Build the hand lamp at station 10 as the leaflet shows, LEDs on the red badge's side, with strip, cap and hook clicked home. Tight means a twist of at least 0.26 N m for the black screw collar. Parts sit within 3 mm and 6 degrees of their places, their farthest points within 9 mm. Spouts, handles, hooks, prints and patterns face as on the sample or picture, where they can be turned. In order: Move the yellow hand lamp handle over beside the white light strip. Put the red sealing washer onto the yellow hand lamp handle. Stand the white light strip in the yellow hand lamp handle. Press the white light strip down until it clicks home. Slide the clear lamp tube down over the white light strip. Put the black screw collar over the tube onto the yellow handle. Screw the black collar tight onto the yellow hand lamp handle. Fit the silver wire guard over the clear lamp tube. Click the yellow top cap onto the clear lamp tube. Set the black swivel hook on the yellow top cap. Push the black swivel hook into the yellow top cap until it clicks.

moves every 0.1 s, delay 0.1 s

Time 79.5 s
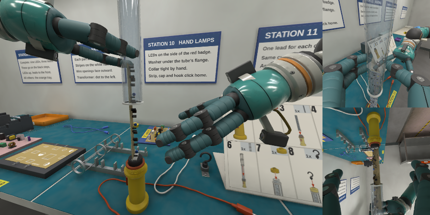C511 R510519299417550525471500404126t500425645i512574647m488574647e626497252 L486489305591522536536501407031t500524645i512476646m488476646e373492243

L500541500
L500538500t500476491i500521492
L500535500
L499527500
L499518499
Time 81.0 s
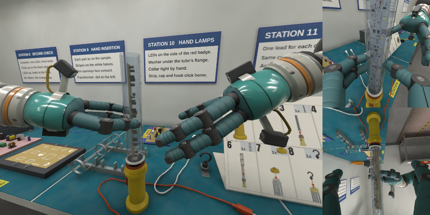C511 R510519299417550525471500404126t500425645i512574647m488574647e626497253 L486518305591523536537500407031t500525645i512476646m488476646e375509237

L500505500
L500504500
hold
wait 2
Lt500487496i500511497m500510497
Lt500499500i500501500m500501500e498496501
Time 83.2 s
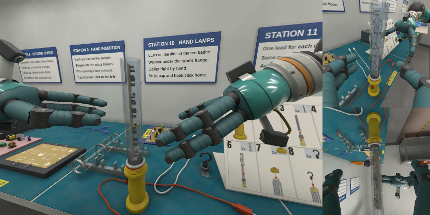C511 R510519299417550525471500404126t500425645i512574647m488574647e626497253 L471512300590523536537500407073t500546645i512456646m488456646e368505223

hold
R501500500500500499500t500504500i500496500m500496500 Lt500504500i500496500m500496500
R508501499497501498500t500512500i500488500m500488500 L500500500496499499500t500512500i500487500m500488500
R517503499494502496500t500512500 L499501500491497497500t500521500i500480500m500480500
R529504498489503493500t500510499i500490499m500489499 L498501500485495495500t500526500i500476500m500476500
R539506498485505490500t500507499i500490499m500489499 L498502499479493494500t500516500i500485500m500484500
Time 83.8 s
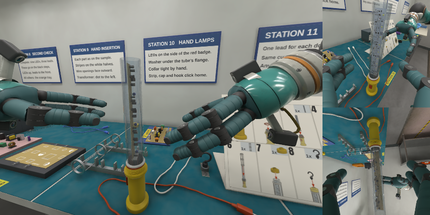C511 R514519299419553524470497405111t500435646i512564647m488564647e628494251 L471512300590524536539493408095t500557646i512445647m488445647e368504223

R547507497483507489500t500505500i500489500m500489500 L498501499476492493500t500508500i500489500m500489500
R550508496482508488500t500505500i500488500m500488500e514470481 L497502499474492493500t500503500m500496500
R552507497482510487500t500506500i500488500m500488500e512470482 L497502499474492493500
R552507497483511487500t500508500i500495500m500495500e509474483 L497502499474491493500
R551509497484512488500t500508500i500495500m500495500e507478484 L498502499474491492500
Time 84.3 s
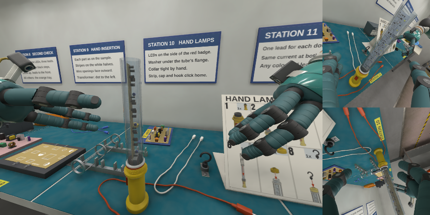C511 R539523297435575514454476415086t500445645i512548647m488547646e635479242 L469514299588529537547449427126t500575646i512425647m488426647e365494224

R551508497485514488500t500509500i500496500 L498500500474492492500
R552509496486515488500t500498500i500498500 L497502500474492493500
R552508497488516489500t500504500i500493500m500493500 L497501500474491493500
R551508497490517489500i500499500m500499500 L497502499474491492500
R551508496492518489500 L497502499475491492500e500485502
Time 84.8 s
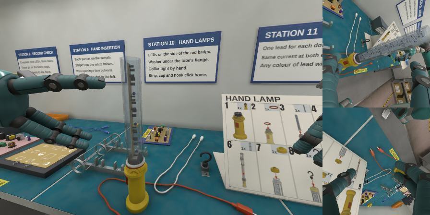C511 R569528295455589506428468439074t500451646i512542647m488542646e639468232 L468514299587534536545416470126t500575646i512426647m488426647e364484226

R552509496494520489500t500503500i500499500m500499500 L497502499475491493500
R552509496496520489500i500501500m500501500 L497501500475490493500
R551510496498520490500m500501500 L497502499474489493500
R551508496501521490500 L498501499475489493500
R551508495503521491500 L498501499475489493500
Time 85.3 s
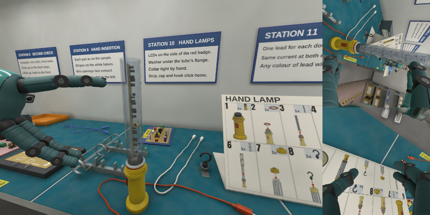C511 R598533294476597509406480473067t500456646i512541647m488541646e640458221 L467516298586538534533408521126t500575646i512426647m488426647e364477227

R551508496504521492500 L497502499475489493500
R551509496506521492500 L497502499476488493500
R551509496508521492500 L497502500476488493500
R551509495510520492500 L497501499475488493500
R551509495511519492500 L497501499475488494500
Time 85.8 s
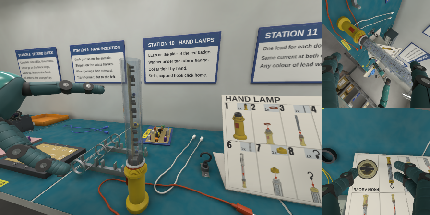C511 R624538292496597522401494508068t500457646i512542647m488542646e637446212 L465517298584542534513423562126t500575646i512426647m488426647e365470228

R551510495513519493500 L498502499476488494500
R550512496514518494500 L498502500475488493500
R541517496512515495500 L497501500475488493500
R530523497509511496500 L497501500476488494500
R516523499505506497500 L498502499477488494500
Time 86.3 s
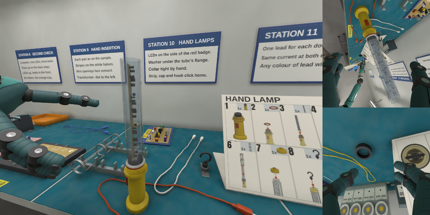C511 R654544290521588542410500544068t500457646i512542647m488542646e635443210 L464518298582547531485465592126t500575646i512426647m488426647e365466229

R506517500 L498502499479489494500
R501509500 L498501500484492496500
L498500500490495497500
L499500500495498499500
L500500500
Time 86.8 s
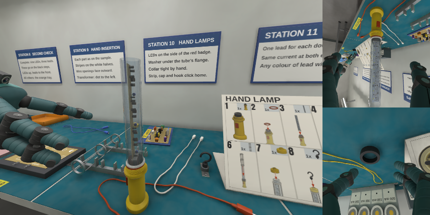C511 R658552289525586545413500549068t500457646i512542647m488542646e638448211 L463518297582550529468497595126t500575646i512426647m488426647e366463229

L501500500500500500500
hold
R500501500
R503504499
R507510498
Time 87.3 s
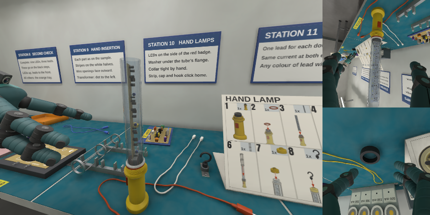C511 R658552289525586545413500549068t500457646i512542647m488542646e638448212 L463519297582550529467500594126t500575646i512426647m488426647e366463230

R510517498
R511522500
R509521503
R506519505
R503514504
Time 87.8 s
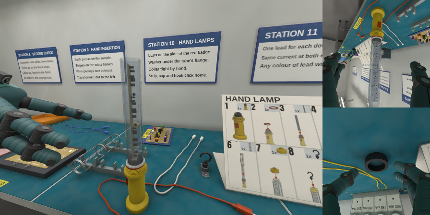C511 R663561289525586545413500548068t500457646i512542647m488542646e640455214 L463519297582550529467500594126t500575646i512426647m488426647e366463230

R501509503
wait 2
Ri500501500
hold
R501501500t500504500i500496500m500496500
Rt500505500i500495500m500495500
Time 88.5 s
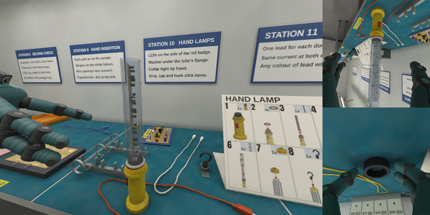C511 R664565291525586545413500548068t500457646i512541646m488542646e641459215 L463519297582550529467500594126t500575646i512426647m488426647e366463230

Rt500505500m500495500
Rt500505500m500495500
Rt500505500i500495500m500495500
Rt500505500m500495500
Rt500505500i500500501m500495500
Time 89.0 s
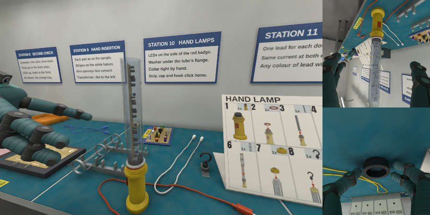C511 R663565296524586546411500547056t500464646i512540646m488534647e642459220 L461518298581550531465500594126t500575646i512426647m488426647e366463229

Rt500505500m500495500
Rt500502500m500495500
Rt500506498i500494499m500496499
Rt500512497i500488499m500491498
Rt500518495i500484498m500487497
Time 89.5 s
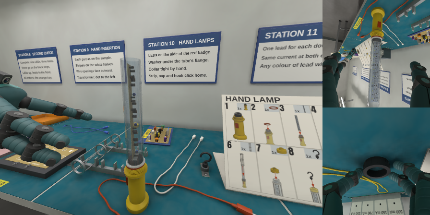C511 R664565291525586545413500548050t500468645i512539646m488532647e641459215 L463519297582550529467500594126t500575646i512426647m488426647e366463230

R500500500i500489499m500485497
R500496500t500518495i500492499m500481496
R499490500i500491499
R499482500i500488498
R500474500
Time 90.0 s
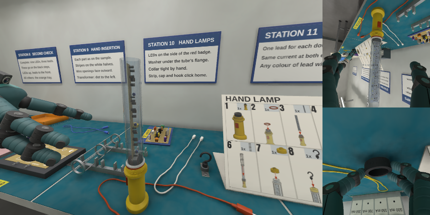C511 R664562290525586545413500549042t500472645i512534647m488529647e640458214 L463519297582550529467500594126t500575646i512426647m488426647e366463230

R500469500
R499467500
R499473500
R500482500
R500492500
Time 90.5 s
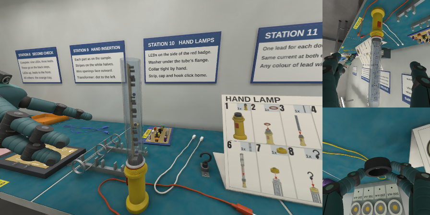C511 R664547290525586545413500549042t500472645i512534647m488529647e637446211 L463518297582550529467500594126t500575646i512426647m488426647e366463229

hold
R500500500
hold
R500501500
R501507498502500500500
R502513496503500500500
R501517495504500500500
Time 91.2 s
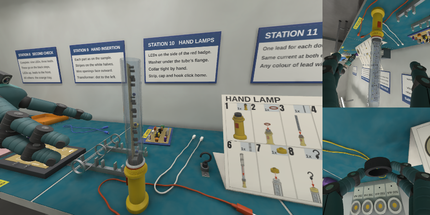C511 R664546290525586545413500549042t500472645i512534647m488529647e637445211 L463519297582550529467500594126t500575646i512426647m488426647e366463230

R501518495505500500500
R501518495506500500500
R501518495505501500500
R501517495505500500500
R501516495505500500500
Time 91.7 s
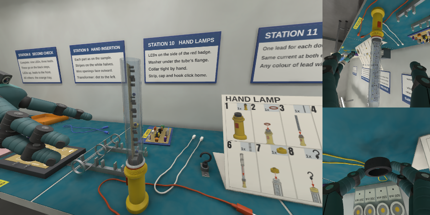C511 R664556287525581553413495549042t500472645i512534647m488529647e639450211 L463518297582550529467500594126t500575646i512426647m488426647e366463229

R500514496504500500500
R500513498503500500500
R500510499
R500508500
R500506500
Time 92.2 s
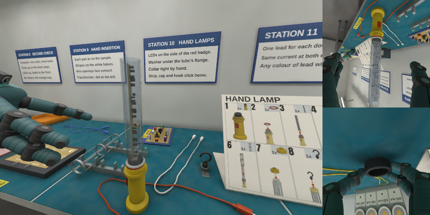C511 R665564286525578558413492548042t500472645i512534647m488529647e640455212 L463519297582550529467500594126t500575646i512426647m488426647e366463230

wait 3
Rt500509498i500493499m500491498
Rt500501500i500499500m500499500
Rt500499500i500501500m500501500
Rt500497500i500503500m500503500
R501500500497500500500t500496500i500504500m500504500
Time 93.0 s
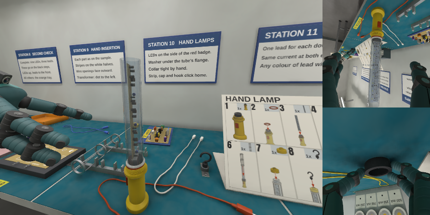C511 R665565286525578558413492548045t500470645i512535647m488530647e640457213 L463519297582550529467500594126t500575646i512426647m488426647e366463230

R500500500495500501500t500492500i500507500m500509500
R500500501494500501500t500492500m500511500
R499500501493500500500i500503500m500510500
R499500501493500500500t500496501i500498500m500508500
R498500501493500501500m500504500
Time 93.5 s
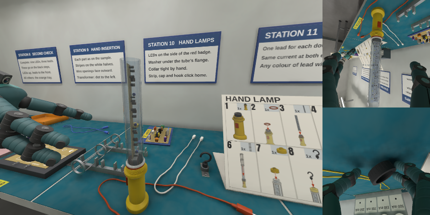C511 R664565286525583550413497549063t500462645i512542647m488541647e640456213 L463519297582550529467500594126t500575646i512426647m488426647e366463230

R498501500493500501500m500499500
R498501500494499501500m500497500
Rm500496500
R499501500498500500500
hold
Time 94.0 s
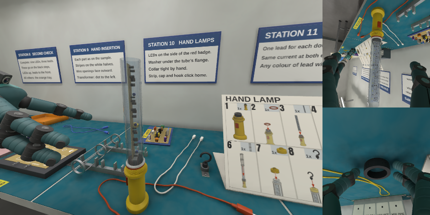C511 R664565286523588542413500549063t500460646i512539647m488540647e640457214 L463519297582550529467500594126t500575646i512426647m488426647e366463229

hold
R501502500t500503500i500497500m500497500
R501503501t500505500i500495500m500495500
R502503501500500500500m500495500
R502503501t500505500i500495500m500495500
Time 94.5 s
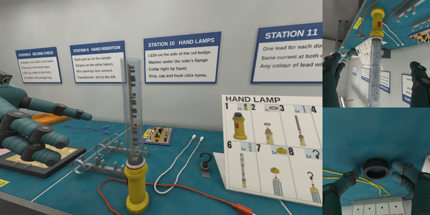C511 R663565292522588542412500547059t500462646i512538646m488537647e641456220 L461518298581550531465500594126t500575646i512426647m488426647e366463229

Rt500505499i500495500m500495500
Rt500505500m500495500
hold
Rt500499500m500500499
hold
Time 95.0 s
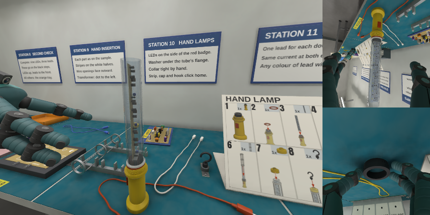C511 R663565292521588543412499547050t500467646i512536646m488533647e641456220 L461518298581550531465500594126t500575646i512426647m488426647e367463229

hold
Rt500508499m500495500
R503502500t500515497i500490499m500490499
R503497500t500520495i500486498m500485498
R503491500t500517495i500485498m500484497
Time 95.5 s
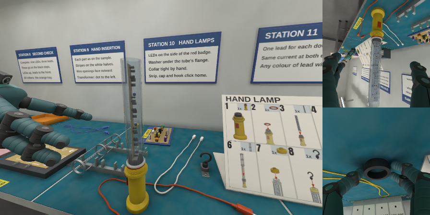C511 R663565292521588542412499547046t500470645i512533646m488533647e641456220 L461518298581550531465500594126t500575646i512426647m488426647e366463229

R501482500t500517495m500480496
R500475500t500514496i500487498m500486497
R500468501t500511498i500491499m500490498
R500467500t500508498i500493499m500492498
R500473500t500506499i500495499m500494499
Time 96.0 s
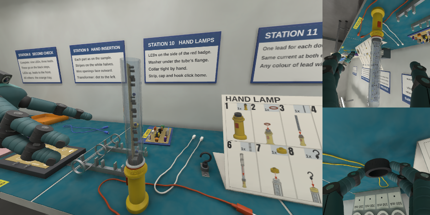C511 R664553287523588542413500549042t500472645i512533647m488529646e639451210 L463518297582550529467500594126t500575646i512426647m488426647e366463230

R500482500t500504499i500497499m500496499
R500491501t500503500i500498500
Rt500502500m500497500
Ri500497500
hold
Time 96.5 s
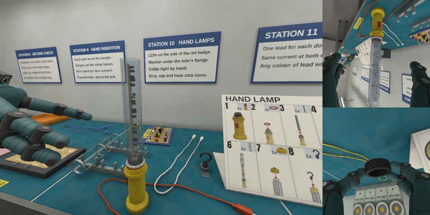C511 R664546287523588542413500549044t500471646i512533647m488529647e637446207 L463519297582550529467500594126t500575646i512426647m488426647e366463230

Ri500498500m500505500
Rm500508499
hold
Ri500497499
Rm500499500
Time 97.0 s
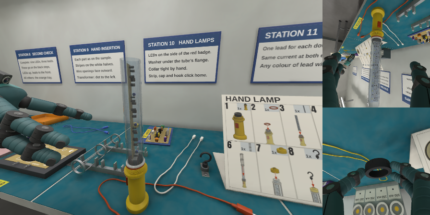C511 R664546287523588542413500549047t500471646i512534647m488536646e637446207 L463519297582550529467500594126t500575646i512426647m488426647e366463230

Rm500497500
hold
hold
hold
hold
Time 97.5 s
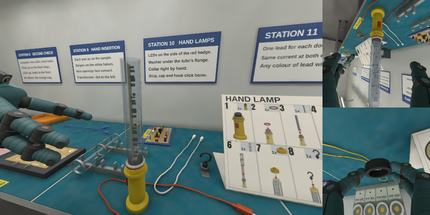C511 R664546287523588542413500549046t500471646i512534647m488534646e637446207 L463519297582550529467500594126t500575646i512426647m488426647e366463230

R495494501500498500500
R489487503499496500500
R480479506498493501500
R473473507498491501500
R467469508498489501500
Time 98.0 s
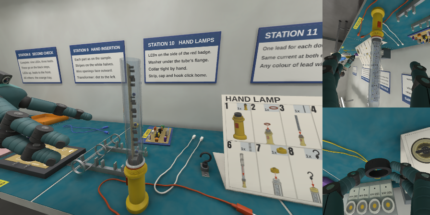C511 R657539289519589542409500542046t500471646i512534647m488534646e636444205 L463518297582550529467500594126t500575646i512426647m488426647e366463230

R462468508498488502500e496494488
R458470508499488502500
R456473508500488502500 L500500500
R455475507500488502500
R454478506500488502500
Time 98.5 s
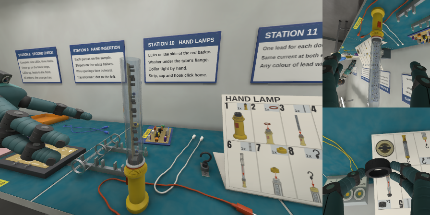C511 R635523293508590543402498521046t500471646i512534647m488534646e634440200 L463518297582550529467500594126t500575646i512426647m488426647e366463230

R453479506500488501500
R453479506500488501500
R453479506500488502500
R453479506500488502500
R453479506500488502500
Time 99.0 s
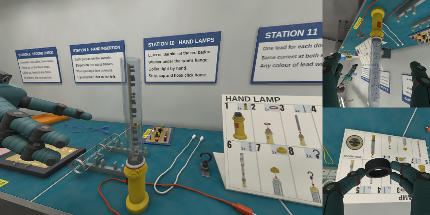C511 R609511296496590544400496498046t500471646i512534647m488534646e634440201 L463518297582550529467500594126t500575646i512426647m488426647e366463230

R454479506500488502500
R454479506500488502500
R453479506500488502500
R453479506500488502500
R453480506501488502500
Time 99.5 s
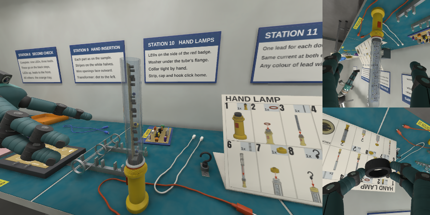C511 R583499299483590541403493476046t500471646i512534647m488534646e637446213 L463518297582550529467500594126t500575646i512426647m488426647e366463230

R452481506501488502500e497514543
R452482506502488502500
R451482505503488502500
R451486504502489502500
R451485504503489502500
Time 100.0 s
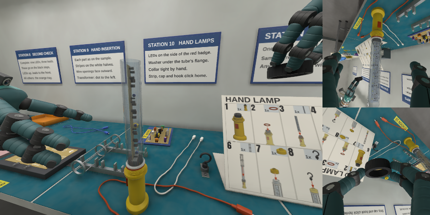C512 R555491303472588539411491455046t500471646i512534647m488534646e633456237 L462521300582550528468500595126t500575646i512426647m488426647e365465233

R451485505504488502500
R450485504504488502500
R450486504503489503500e471499538
R450486504503489503500e469496535
R451486504504489502500
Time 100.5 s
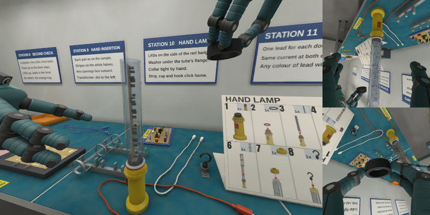C512 R527483305460584537423491437046t500471646i512534647m488534646e620458261 L462520300582550528468500595126t500575646i512426647m488426647e365465233

R450486504504489502500
R451487504503489502500
R452491505502492502500
R455495505502496502500
R461502504501498501500
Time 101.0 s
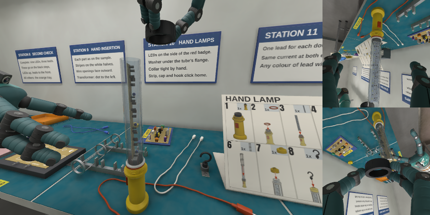C511 R501475305452581532436493423046t500471646i512534647m488534646e601455277 L462518297582550529467500594126t500575646i512426647m488426647e366463230

R468509503
R481514502
R494514501
R500509499
R501503499
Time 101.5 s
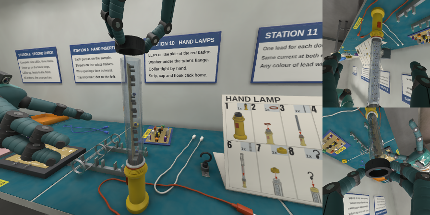C511 R488479308450581531439493421046t500471646i512534647m488534646e588456286 L461518298581550531465500594126t500575646i512426647m488426647e366463229

hold
hold
R500504499e502499499
R499509499500500501500
R499511499
R500511500
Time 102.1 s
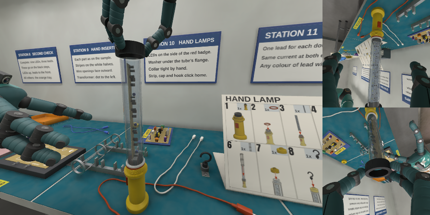C511 R489482306450580533437493422046t500471646i512534647m488534646e590457282 L463519297582550529467500594126t500575646i512426647m488426647e366463229

R500509500
R500507500
R500505500
R500504500
R500504499
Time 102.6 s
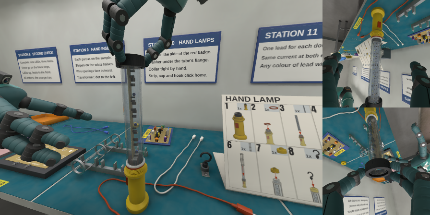C511 R489487306450580533437492422046t500471646i512534647m488534646e591460283 L463519297582550529467500594126t500575646i512426647m488426647e366463230

R500503499
hold
hold
R500505501 L502507501t500496500i500505500m500504500
R500510501 L504516501500500499500t500488500i500512500m500512500
